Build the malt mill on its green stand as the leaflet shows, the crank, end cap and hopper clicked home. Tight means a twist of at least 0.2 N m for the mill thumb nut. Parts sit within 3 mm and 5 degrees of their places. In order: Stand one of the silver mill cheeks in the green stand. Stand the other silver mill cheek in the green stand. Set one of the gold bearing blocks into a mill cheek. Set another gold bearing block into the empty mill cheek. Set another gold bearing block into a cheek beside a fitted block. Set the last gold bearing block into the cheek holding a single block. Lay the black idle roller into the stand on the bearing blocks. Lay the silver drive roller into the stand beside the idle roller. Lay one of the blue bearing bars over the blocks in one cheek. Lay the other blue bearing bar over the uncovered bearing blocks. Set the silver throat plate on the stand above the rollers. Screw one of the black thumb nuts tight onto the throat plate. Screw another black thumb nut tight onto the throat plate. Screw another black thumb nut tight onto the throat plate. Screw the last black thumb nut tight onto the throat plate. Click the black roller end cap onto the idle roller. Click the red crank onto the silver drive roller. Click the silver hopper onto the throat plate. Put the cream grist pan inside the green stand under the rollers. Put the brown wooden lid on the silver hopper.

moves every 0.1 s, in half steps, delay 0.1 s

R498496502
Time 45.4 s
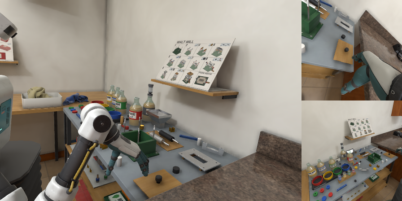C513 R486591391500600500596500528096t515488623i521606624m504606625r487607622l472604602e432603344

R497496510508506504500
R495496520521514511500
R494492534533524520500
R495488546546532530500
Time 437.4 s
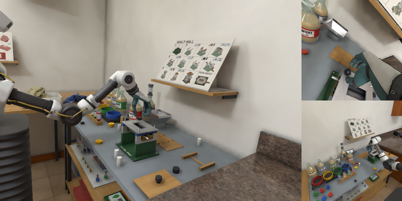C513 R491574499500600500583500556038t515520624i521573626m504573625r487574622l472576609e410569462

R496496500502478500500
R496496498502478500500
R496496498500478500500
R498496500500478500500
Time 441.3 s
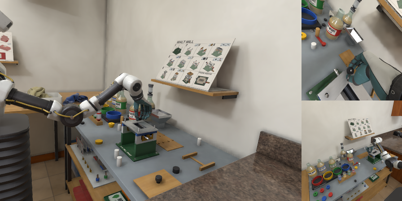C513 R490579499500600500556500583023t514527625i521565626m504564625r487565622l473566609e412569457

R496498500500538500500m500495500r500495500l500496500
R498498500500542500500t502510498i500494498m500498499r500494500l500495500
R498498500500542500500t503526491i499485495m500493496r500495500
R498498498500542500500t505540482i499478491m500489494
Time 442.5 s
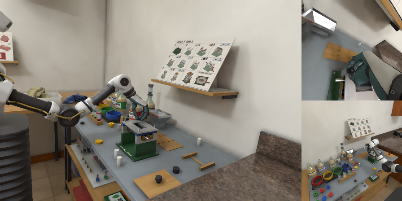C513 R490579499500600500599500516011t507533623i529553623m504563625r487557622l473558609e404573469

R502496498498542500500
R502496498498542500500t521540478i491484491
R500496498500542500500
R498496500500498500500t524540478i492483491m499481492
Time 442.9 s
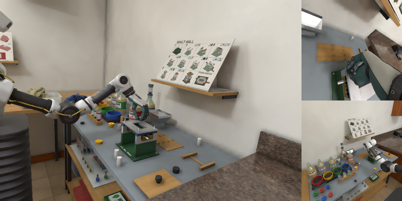C513 R490579500500600500600500493010t504534622i528552623m505565625r487557622l473558609e403571472

Ri495484492m500480492
hold
R499496490t528540478i497485492
Ri499486493
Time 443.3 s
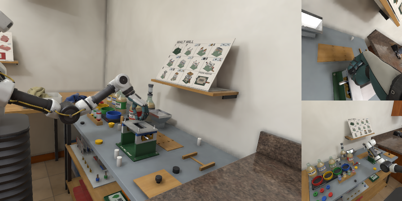C513 R490579501501600500600499495012t500533621i521554623m502566625r487557622l473558609e402571472

R496496498500500500500
Ri500488494r501494498
Ri498485493
hold
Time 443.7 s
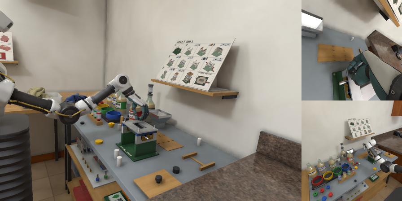C513 R490579501502600500600498496011t501534622i523554623m503566625r487555621l473558609e402571472

R496496502500500500500i497483491r500502500
hold
hold
Rr500498499
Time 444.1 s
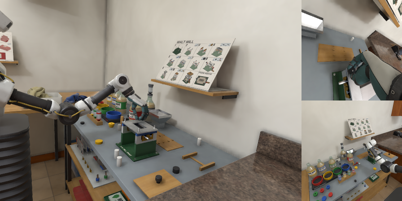C513 R490579501502600501600498497011t502534622i523554624m503566625r488554620l473558609e402572472

hold
Rt517523493i498490496m501488496r500499500
Rt502502500i500499500m500499500r500501501
R498492500t501500500i500501500m500499500r500502501
R500482494498504502500t501501500i500500499m500499500
R499472490498506502500i500499500r500501500
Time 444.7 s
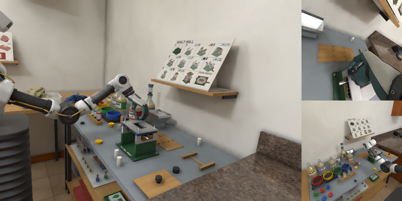C513 R490579501502600501600498497014t500532622i523555624m503567626r488553620l473558609e402571472

R500464492t515506502i498501501m501497499r500504501l500501500
R500464492t515515498i497496499m501495498
Rt513522494i497493497m501493497r500506501l500504500
Rt504496501i499504501m500495500
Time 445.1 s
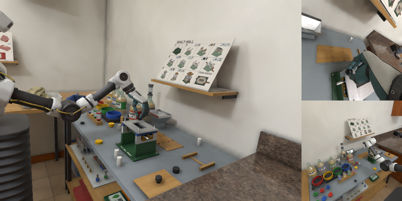C513 R490574500501600500600499494004t513541622i521554624m504564625r488557621l472559609e404568473

Rm500497501
R496496502
Rt500490501i501507500m500504500r500505500l500505500
R496496500500492500500t500485501i500514500m500513500r500510500l500512501
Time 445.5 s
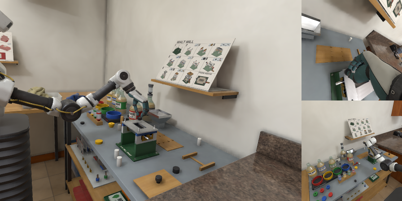C513 R490574500501600500600499494011t515534624i521559625m504560625r488561622l472562609e404568473

R496496500500484500500r500510500l500512500
R498496498500480500500i500509500r500509500l500509500
R498496500500478500500
R496496500500478500500l500501500
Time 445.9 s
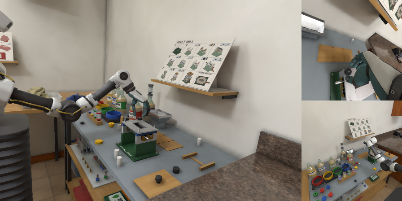C513 R490574499500600500600500504037t515521625i521573625m504573625r488572622l472575609e405569471

R496494500500478500500
R496496498500478500500
R498496500500478500500
R498496500500478500500
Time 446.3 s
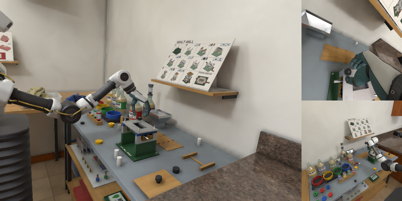C513 R490574499500600500598500518038t515520625i521573625m504573625r488574622l472576609e405569469

R498496500500478500500
R496496498500478500500
R496496498500478500500
R496496500500478500500
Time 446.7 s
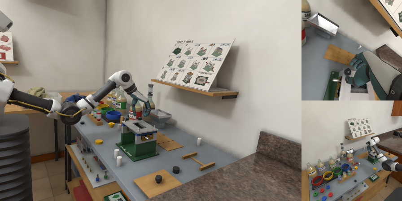C513 R490574499500600500595500532038t515520625i521573625m504573625r488574622l472576609e407570467

R496496500500478500500
R496496500500478500500
R498496500500478500500
R498496500500478500500
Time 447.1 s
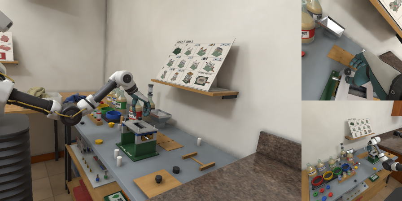C513 R490574499500600499588500548038t515520625i521573625m504573625r488574622l472576609e408570464

R498494498500478500500
R496494498500478500500
R496494500502478500500
R496496500502480500500
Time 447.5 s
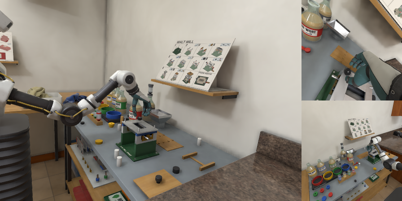C513 R490574499500600499579501561038t515520625i521573625m504573625r488574622l472576609e410569462

R498496500500480500500
R498496500500478500500
R496496500500478500500
R496496498500478500500
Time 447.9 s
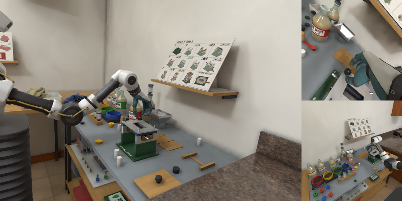C513 R490574499500600500570500572038t515520625i521573625m504573625r488574622l472576609e412568459

R496496498500478500500
R496496500500478500500
R496496500500478500500
R498496500500480500500
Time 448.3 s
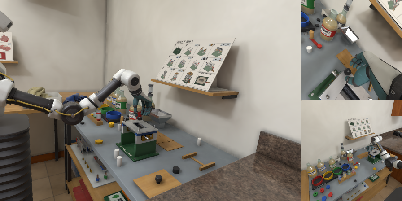C513 R490574499500600500560501580038t515520625i521573625m504573625r488574622l472576609e413566458

R498494500500480498500
R496496500500486500500
hold
hold
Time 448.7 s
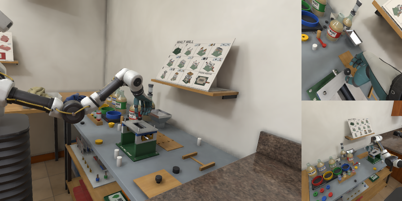C513 R490573499500600499549501587038t515520625i521573625m504573625r488574622l472576609e415564457

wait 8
R498496500
hold
R498494498
hold
hold
hold
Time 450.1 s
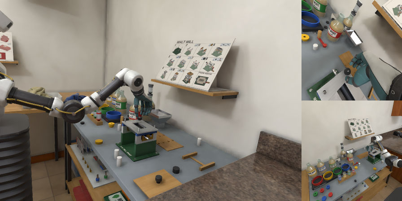C513 R490573498500600499548501587038t515520625i521573625m504573625r488574622l472576609e415563457

R496508502
R496520502502500498500
R496526502
R498522500
R498514500
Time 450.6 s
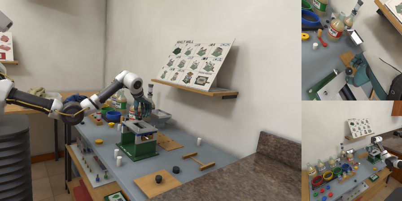C513 R490577499500600500548499587038t515520625i521573625m504573625r488574622l472576609e414567456

R496506500500502500500
hold
hold
hold
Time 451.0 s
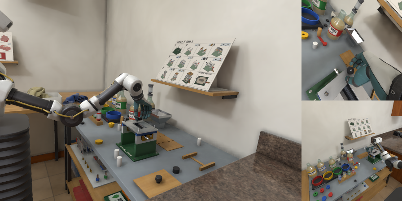C513 R490579499500600500549500587038t515520625i521573625m504573625r488574622l472576609e414568456

Rt500506500i500496500m500495500r500495500l500495500
R498496502500502500500
Rt500506500i500496500m500495500r500495500l500495500
R498498502500506498500t500506500i500496500m500495500r500495500l500495500
R496498500500516498500t500505500i500496500m500495500r500495500l500495500
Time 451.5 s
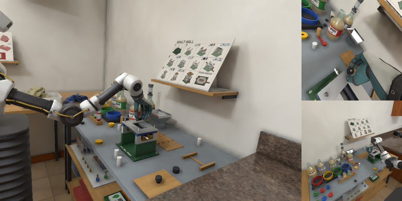C513 R490579499500600500550500587028t515525625i521569625m504568625r488569622l472571609e414567456

R496498500500526500500t500506499i500496500m500495500r500495500l500495500
R496498500500534500500t501501499i500496500m500495500r500495500l500495500
R498498502500540500500i500496500m500499500r500495500l500495500
R496496502500542500500t502508498i500497499m500498499
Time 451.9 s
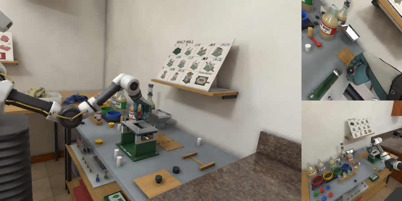C513 R490579499500600500568500573022t514527624i521564625m504564626r488561622l472563609e411571458

R496496500500542500500t503526492i499490497m501493497
R498496498500542498500t505539482i499483493m501489495
R498496500500540498500t504534485i499485494
R500496500500540498500t506533486i499484494m501488495
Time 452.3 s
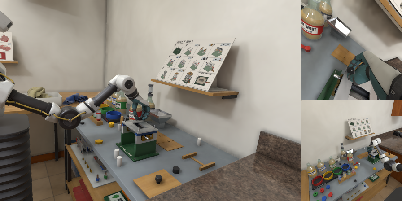C513 R490579499500600500584499555017t513531624i521563625m504564626r488560622l472561609e408573461

R502496500498542500500t508536483i499482493m501486494
R502496498498542500500t510539480i498481492m501484493
R502496496498540500500t512540479
R502496496500532500500i497483493m500484493
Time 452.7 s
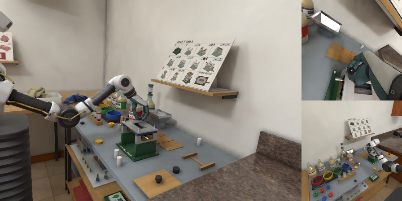C513 R490579500500600500595500530016t508532623i522561624m505565626r488559622l472561609e405573466

R502496494500524500500t516539480
R502496494498518500500
R500496494498516500500t519540479
R500494496498514500500
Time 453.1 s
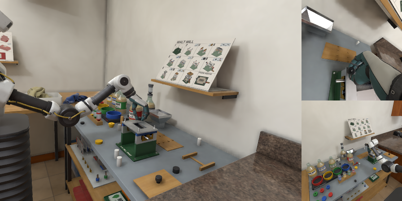C513 R490579499500600500599500516016t507532623i521562624m505564625r488559622l472561609e404573468

R500494496500514498500
R500494496500516500500t519539479i499480492
R500494496500516500500
R500494496498516500500
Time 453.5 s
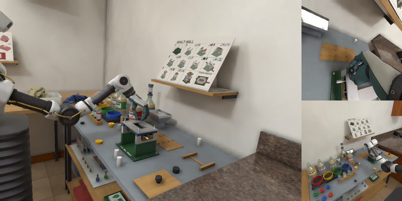C513 R490579499500600500600500506016t507533623i522562625m505564625r488559622l472561609e403572470

R500496498498516500500t520540479
R496496500500496500500
Rt522540478
hold
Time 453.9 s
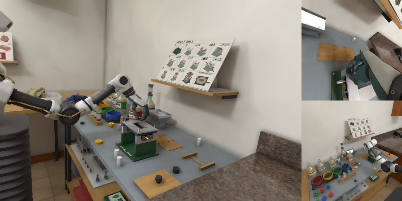C513 R490579499501600501600499506016t508533623i522563625m505564625r488559622l472561609e403572470

hold
hold
R498496502500500500500t513524492i498488496m500491497
R498496502500498500500t501502500i500499500m500499500
R498496500500498500500t500498500i500502500m500502500r500502500l500502500
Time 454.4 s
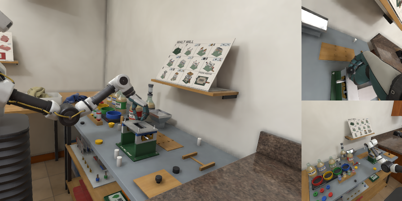C513 R490579499500600501600499507017t508531623i522563625m505564626r488559622l472561609e403572470

R498496500500498500500t501497500i500504500m500504500r500505500l500505500
R496498500500496500500t503490500i500510500m500509500r500513500l500510500
R496496500500492500500t506489500i500511500m500509499r500510500l500510500
R498496500498480500500t506491501i499505501m500507500r500508500l500509500
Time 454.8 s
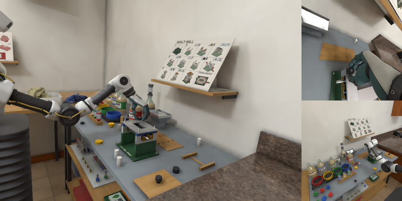C513 R490579499500600501599500511034t510523623i522572625m505572625r488570622l472570609e404573469

R500496498498466500500t505497501i499500500
R500496500500454500500t502501500m499499500
R498496500500446500500t501502500
R498496500500442500500t500502500m500498500
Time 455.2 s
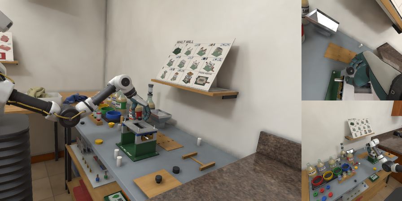C513 R491579499500600500593500538038t515520624i521572625m504574625r488573622l472575609e406573465

R496496500500442500500
R496496500502442500500m500499500
R496496500502442500500
R498496498500442500500
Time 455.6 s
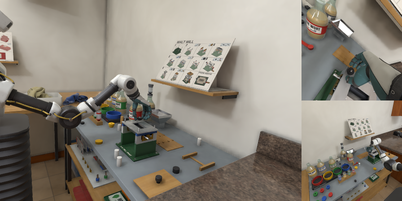C513 R491579499500600500570500571036t515522624i521572625m504573625r488573622l472575609e410571459

R496496498500446500500
R496496500502464500500
R496496500502484500500
hold
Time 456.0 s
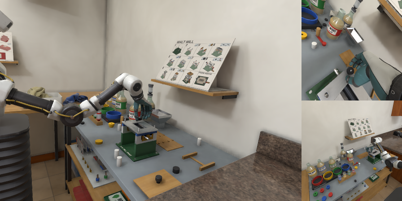C513 R490579499500600500550500587036t515522624i521572625m504572625r488573622l472575609e413567456

hold
Rt500504500i500496500m500495500r500495500l500495500
R498496498
R498496498498502500500t500504500i500496500m500495500r500495500l500495500
R496496500498504500500t500504500i500496500m500495500r500495500l501495500
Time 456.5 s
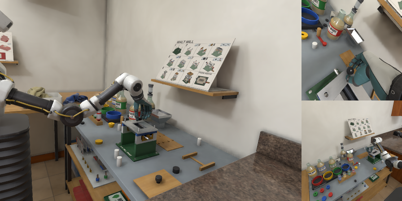C513 R491579499500600500550500587029t515525624i521569625m504568625r488569622l472571609e414567456

R496496502500514500500t500504500i500496500m500495500r500495500l501495500
R496496500500526500500t500504500i500496500m500495500r500495500l500495500
R496496500500536500500t500499500i500496500m500495500r500494500l500495500
R496496500500540500500t501500500i500501500m500499500l500495500
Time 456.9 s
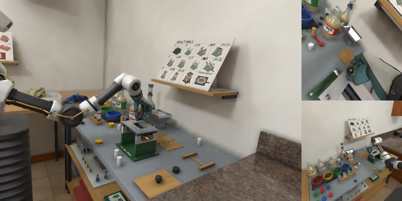C513 R490579499500600500560500580022t514527624i521565625m504563625r488563622l472565609e413569457

R498496500500542500500t502517495i500493498m500496498
R498496500500542498500t504533488i499485495m501492496
R498496500500540498500t505542479i499478491m501487494
R498496500500540498500
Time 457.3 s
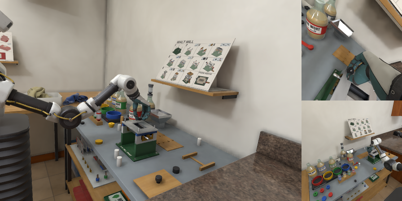C513 R490579499500600500580500560018t514530624i521563625m504563625r488559622l473561609e409572460

R500496500498540500500t507540480i498478491m501485494r500498500l500499500
R502496500498540500500
R502496498498532500500t510539480m501484493
R502496496500522500500t513540480l500499500
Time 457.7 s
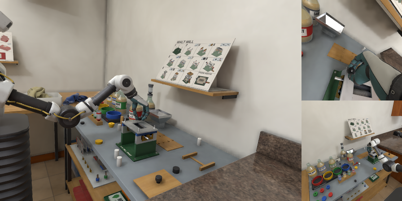C513 R490579500500600500593500536017t508531623i520562624m504564626r488557622l473560609e406573465

R502496494500516500500
R502496494498516500500t516540479
R500496496498516500500
R498496498498514498500
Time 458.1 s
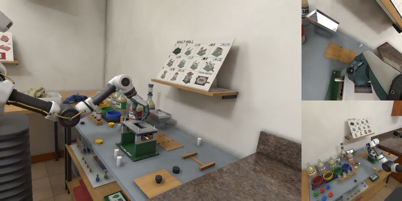C513 R490579499499600500597501526017t509531623i519563625m505563625r488557622l473559609e405573467

R498496498500514498500
R500496498500514500500t516541479m499486494
R500496498500514500500
R500496498498516500500
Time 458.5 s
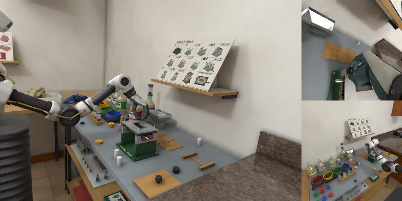C513 R490579499500600500598500518016t509531623i519563625m504562625r488557622l473559609e404573468

R500496498498516500500t518541478
R498496500500498500500
hold
hold
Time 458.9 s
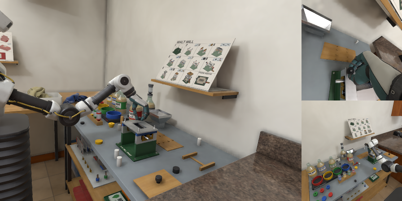C513 R491579499500600500599500515016t509531623i519563625m503562625r488557622l473559609e404572469

hold
Rt519541478i501477491m501488495
R498496500500500500500t515532486i501483493m501491496
R498496502500498500500t505512497i499494498m500497499
R496496506500496500500t497499500i497501500m500502500r500501500l500501500
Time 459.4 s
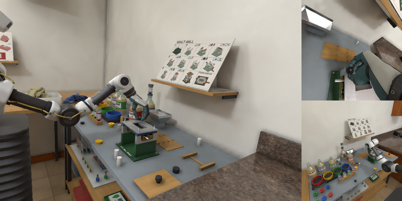C513 R491579498500600500599500517015t512532624i524563625m504561625r488557622l473559609e404573468

R496496506500496500500t498497500i498503500m500504500r500504500l500504500
R496498502500496500500t500495500i499505500m500506500r500506500l500506500
R496498500500496500500t504489500i499512500m500511500r500513500l500511500
R498496500500492500500t506489500i499508500m500508500r500512500l500510500
